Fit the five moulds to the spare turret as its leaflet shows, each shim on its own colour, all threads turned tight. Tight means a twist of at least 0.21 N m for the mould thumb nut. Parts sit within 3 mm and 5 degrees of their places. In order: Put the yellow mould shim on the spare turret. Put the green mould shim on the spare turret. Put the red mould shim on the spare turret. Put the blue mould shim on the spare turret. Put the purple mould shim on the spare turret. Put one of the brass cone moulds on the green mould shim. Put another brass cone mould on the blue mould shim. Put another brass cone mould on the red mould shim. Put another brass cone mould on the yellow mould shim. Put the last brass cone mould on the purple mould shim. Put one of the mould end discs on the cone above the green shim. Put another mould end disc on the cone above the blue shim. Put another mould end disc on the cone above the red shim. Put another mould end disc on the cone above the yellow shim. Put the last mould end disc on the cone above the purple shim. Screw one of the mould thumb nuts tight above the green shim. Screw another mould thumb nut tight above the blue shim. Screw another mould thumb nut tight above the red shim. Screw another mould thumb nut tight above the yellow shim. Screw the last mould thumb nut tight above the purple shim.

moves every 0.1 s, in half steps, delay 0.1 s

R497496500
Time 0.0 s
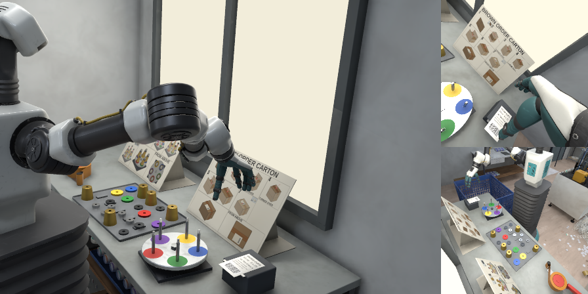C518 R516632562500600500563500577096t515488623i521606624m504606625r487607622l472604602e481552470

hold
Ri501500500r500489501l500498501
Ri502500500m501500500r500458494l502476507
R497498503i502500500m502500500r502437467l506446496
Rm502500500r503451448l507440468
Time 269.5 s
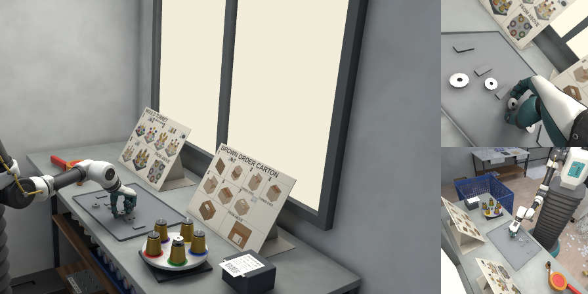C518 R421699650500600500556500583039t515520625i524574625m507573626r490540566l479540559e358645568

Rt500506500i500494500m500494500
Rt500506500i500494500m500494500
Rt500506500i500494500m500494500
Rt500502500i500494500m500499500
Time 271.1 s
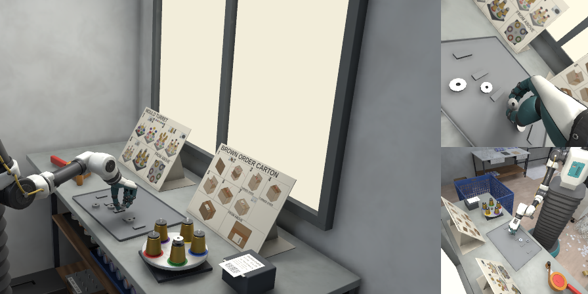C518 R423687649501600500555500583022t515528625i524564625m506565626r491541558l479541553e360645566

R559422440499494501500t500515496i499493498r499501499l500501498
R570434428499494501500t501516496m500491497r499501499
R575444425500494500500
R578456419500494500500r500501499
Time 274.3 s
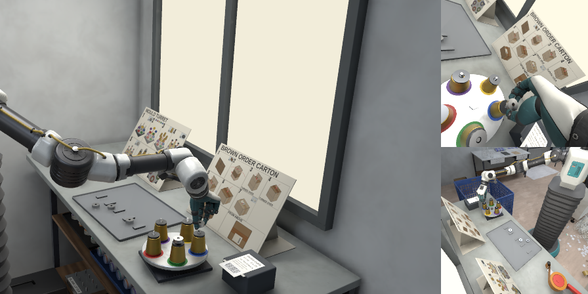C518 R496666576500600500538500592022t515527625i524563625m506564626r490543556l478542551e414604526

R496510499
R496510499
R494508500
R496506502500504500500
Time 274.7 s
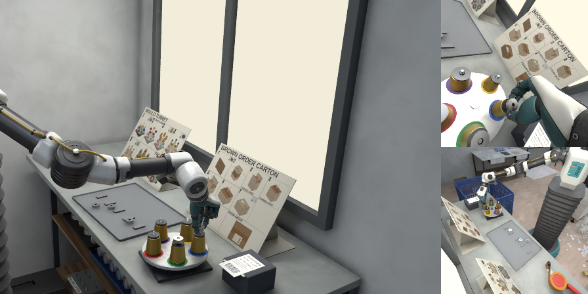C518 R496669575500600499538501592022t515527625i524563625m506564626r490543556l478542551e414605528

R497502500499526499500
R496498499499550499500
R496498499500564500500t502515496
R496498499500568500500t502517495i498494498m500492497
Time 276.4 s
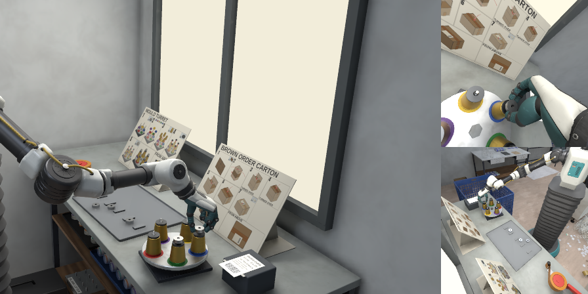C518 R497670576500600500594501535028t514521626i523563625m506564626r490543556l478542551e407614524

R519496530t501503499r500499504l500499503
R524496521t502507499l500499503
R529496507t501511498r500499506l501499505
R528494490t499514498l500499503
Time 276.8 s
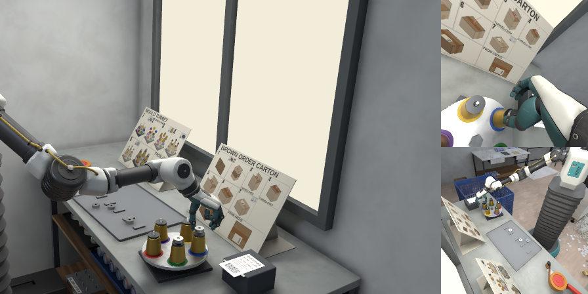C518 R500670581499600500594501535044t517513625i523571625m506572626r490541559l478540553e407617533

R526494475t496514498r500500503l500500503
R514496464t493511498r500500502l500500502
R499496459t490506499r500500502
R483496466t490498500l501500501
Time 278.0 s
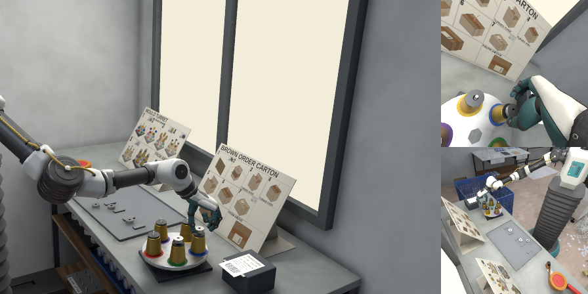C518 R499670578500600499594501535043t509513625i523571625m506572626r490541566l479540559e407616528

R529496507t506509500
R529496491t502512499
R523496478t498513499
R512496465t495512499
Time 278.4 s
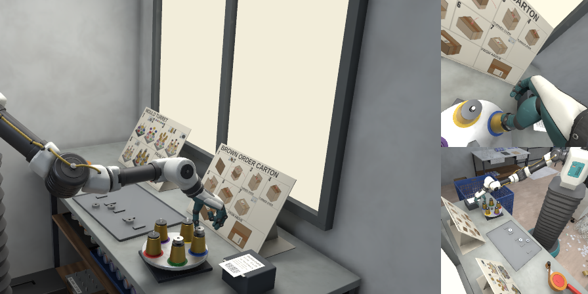C518 R503670581499600500594501535042t523515625i523571625m506572626r490541566l479540559e408616536

R499496459
R484498461t491500500
R470500473t489493501
R463500491t488487502
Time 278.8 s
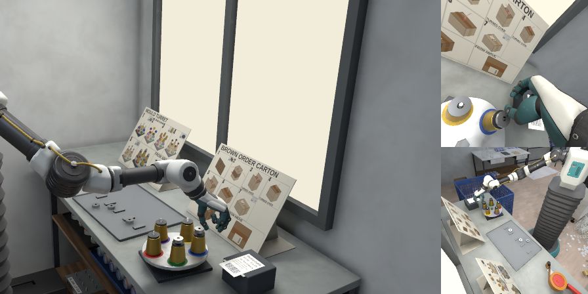C518 R505670576500600500594500535021t522536622i523571625m506572626r490541566l479540559e409614531

R461500511t491482503
R469500526t497480503
R479500535t503484502
R496498537t507491501
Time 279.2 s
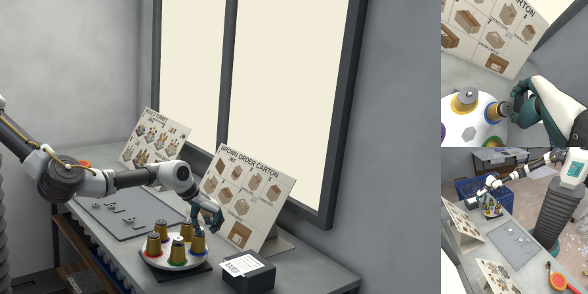C518 R499670576500600499594500535037t505520623i523571625m506572626r490541566l479540559e407615526

R512496532t509497501
R522496523t509503501
R529496507t508508501
R529496491t505513500
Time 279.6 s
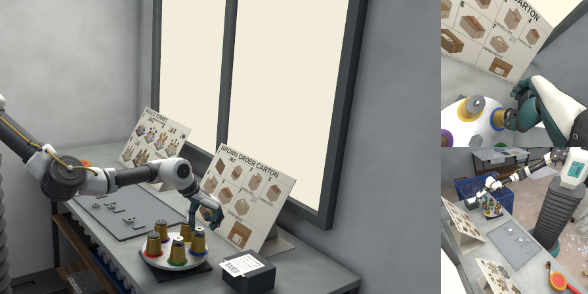C518 R500670581499600500594501535049t513508625i523571625m506572626r490541566l479540559e407617533

R524496476t501516500
R514498467t496516499
R501496460t491516499
R489496461t486514498
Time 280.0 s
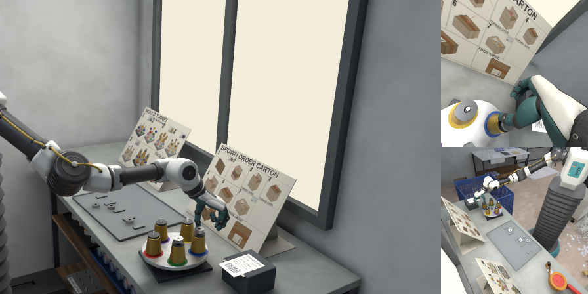C518 R504670579499600501594501534039t532518625i523571625m506572626r490541566l479540559e409615534

R480498468t480510499
R475498477t477502500
R470496492t476493502
R469498507t480482503
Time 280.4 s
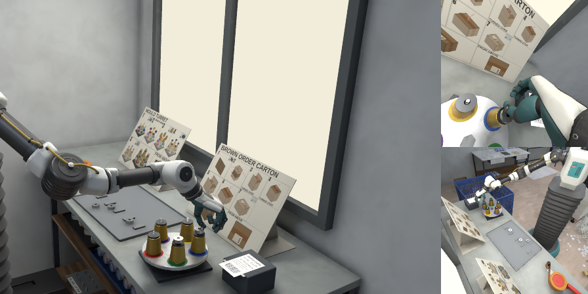C518 R502670576500600501594499534012t523544619i523571625m506572626r490541566l479540559e408614526

R477500520t481474505
R488500522t484467506
R501500520t487462506
R510500509t491460505
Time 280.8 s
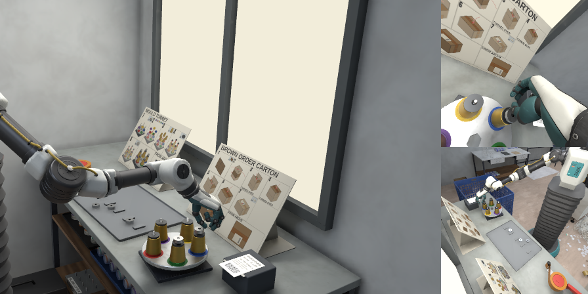C518 R500670581501600500594499535014t508542619i523571625m506572626r490541566l479540559e407616531

R517502496t494461503
R517506481t497463501
R512506468t500466500
R502508459t499469500
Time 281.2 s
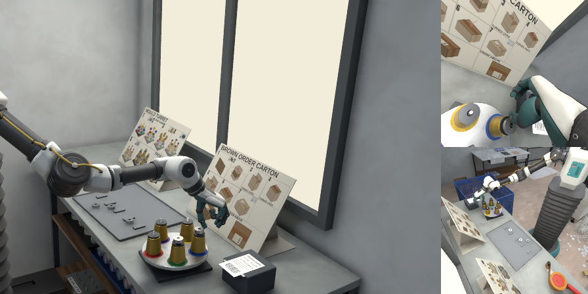C518 R505669582501600500594499535032t509525623i523571625m506572626r490541566l479540559e409616536

R488510454t497472499
R474510458
R461512465
R455512478t488467500
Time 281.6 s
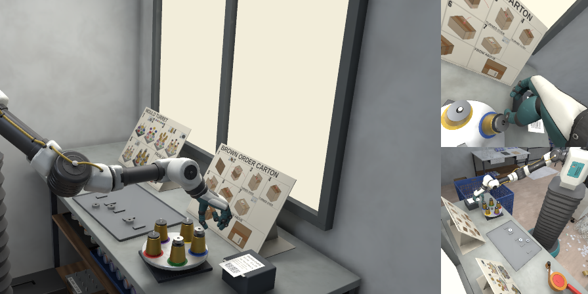C518 R505668577501600501594499534029t519528622i523571625m506572626r490541566l479540559e409613529

R453516498t491466500
R470502519t502498500
R485496516t506520501
Rt506523501
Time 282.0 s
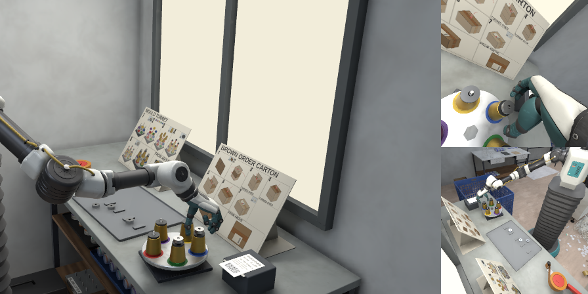C518 R499670575500600500594500535058t508498623i523571625m506572626r490541566l479540559e407615525

Rt504516500
hold
Rt502506500
R499496504t502507500
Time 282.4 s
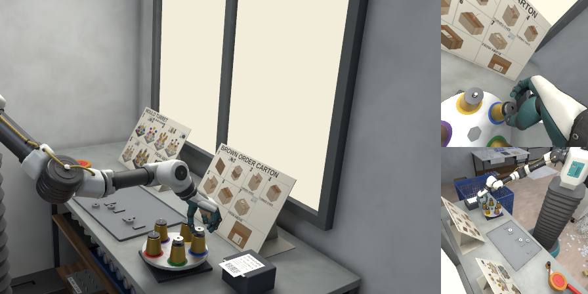C518 R498671576500600500594500535039t514517624i523571625m506572626r490541566l479540559e407615525

R501496517t501507500
R504496528t501508499
R513496530t502510499
R521496524t503512498
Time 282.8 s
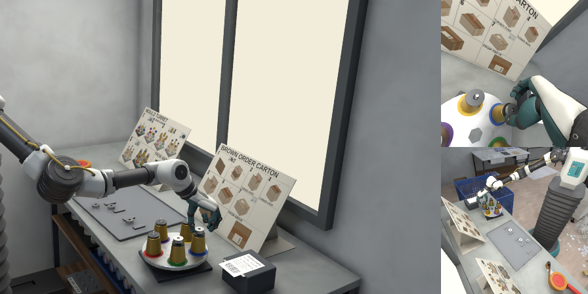C518 R498670578499600500594501535041t513516625i523571625m506572626r490541566l479540559e407616528

R529496510t501514498
R531496493t498513498
R524496476
R512496465t495503499
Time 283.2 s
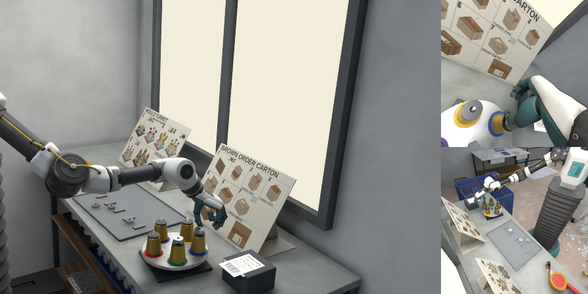C518 R504670581499600500594501535028t520529623i523571625m506572626r490541566l479540559e409616536

R498496463t494499500
R484496470t495495501
R472498480t496492502
R466498493t499490502
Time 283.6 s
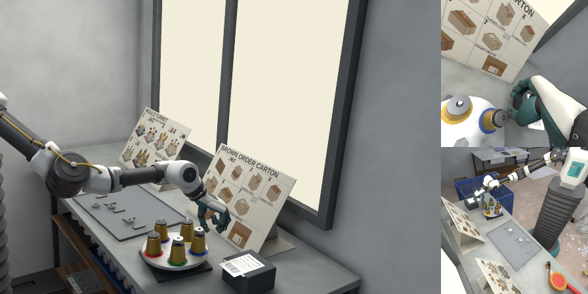C518 R505670575500600500594500535024t514533622i523571625m506572626r490541566l479540559e409614531

R465498509t501488502
R469498523t504488502
R477496538t507490502
R489496542t509496501
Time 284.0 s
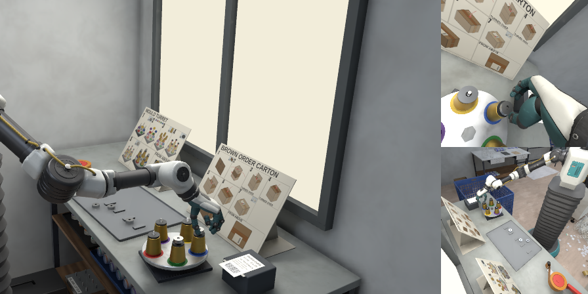C518 R499671575500600499594500535037t508519624i523571625m506572626r490541566l479540559e407615525

R509494538t508501500
R524498527t505504500
R532498510t501505500
R532496491t499505500
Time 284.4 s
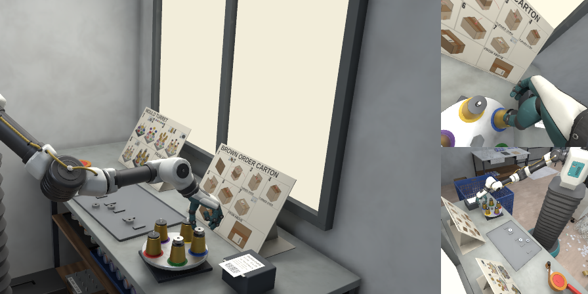C518 R501671582500600500594501535039t518518625i523571625m506572626r490541566l479540559e408617536

R527494473t497505499
R516494461t495505499
R500494455t491503499
R481498459t491498500
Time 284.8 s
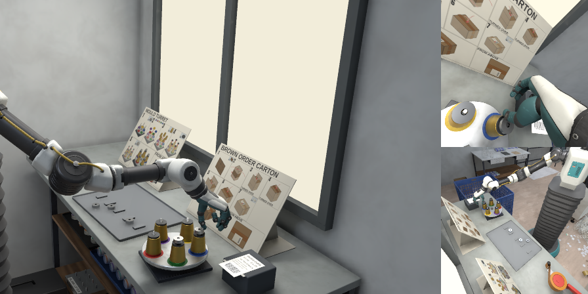C518 R506670579500600500594500535031t521526624i523571625m506572626r490541566l479540559e409615537

R466498469t492495501
R457498488t495492501
R457496509t499492501
R464494522t502496500
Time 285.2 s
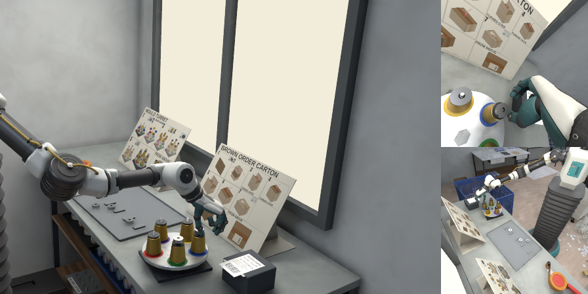C518 R501670573500600500594500535033t510524624i523571625m506572626r490541566l479540559e407614524

R473496516t504498501
R479498503500492500500t505500500
R487496496499468501500t503501500
R494496497500446500500t501502500
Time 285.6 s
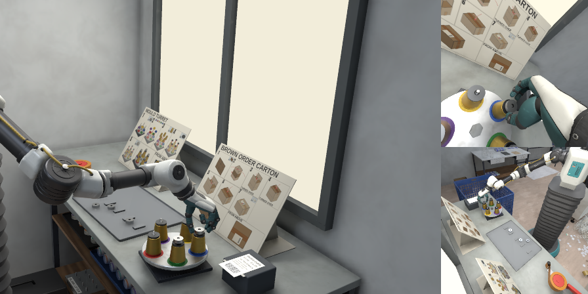C518 R496670576500600500593500536036t514520624i523571625m506572626r490541566l479540559e406613521

R499496499500434500500
R499496499500432500500
R497494500500432500500
R496494502500432500500
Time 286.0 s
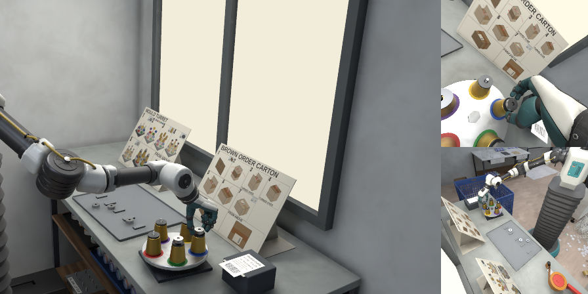C518 R496671575500600499572501570035t515522624i523571625m506572626r490541566l479540559e410608520

R496494502500438500500
R495494503501460499500
R495496503501482499500
R494496500500496500500
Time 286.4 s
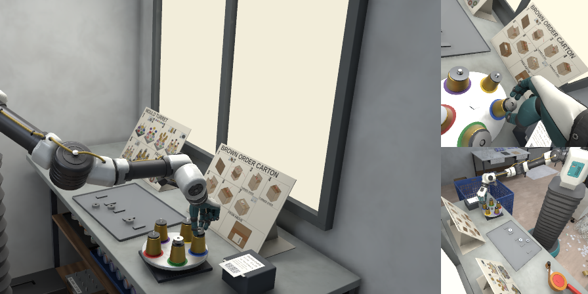C518 R496670575500600500540500592034t515522624i523571625m506572626r490541566l479540559e413606528

hold
hold
R496496499t500501500i500499500m500498500
R497496497t500511500i500489500m500488500
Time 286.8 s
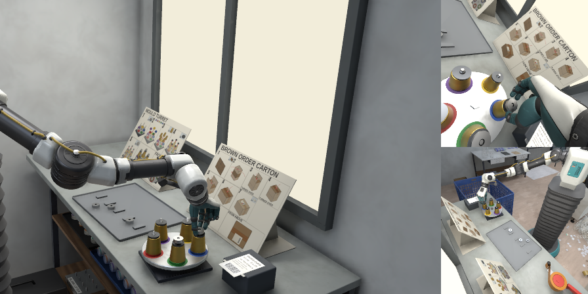C518 R496670576500600500538500592034t515522624i523571625m506572626r490541566l479540559e414606529

Rt501509498i500496499m500495498
R497496497t500503500i500497500m500496499
R496496499499504499500t501510498i499495499m500493498
R496496499499526499500t502523493i498487497m499486496r500500497l500500498
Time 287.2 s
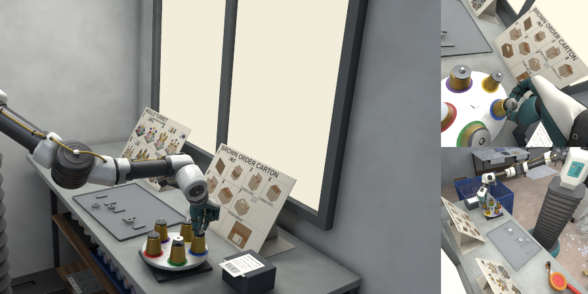C518 R496671575500600500539500592024t515527625i524566626m506566626r490541566l479540559e414606528

R497496497500548500500t504535485i498481493m499482492
R496496496500562500500t504536484m499482491r500500497l500500497
R496496499500566500500i497481493m499481491r500500497
R496496502500568500500l501501498
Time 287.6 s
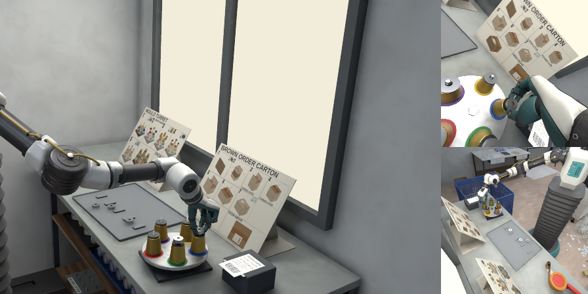C518 R496671575500600499565501576019t515530624i525564625m506564625r490541562l479540556e411607521

R497496500500570500500m500482492r500500497l501501498
R497496500500576500500l500501498
R497496500500584500500i496481493r500501497l500500498
R497496500499592499500t504533485m500483492l500500498
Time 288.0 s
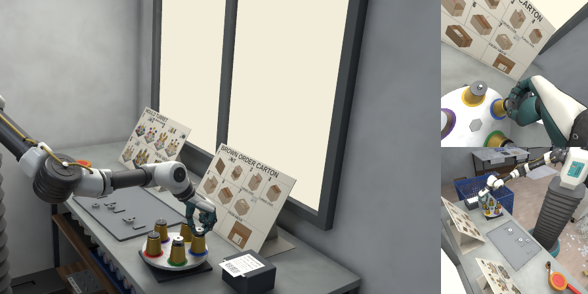C518 R496671575499600499593501537019t515530624i525564625m506564625r490541559l479541554e407612520

R499496499499600499500
R497496500499586499500t505532487i496482494m499484493r499501498l500501498
R497494500500550500500
R497494497500518500500t509531487i496483494
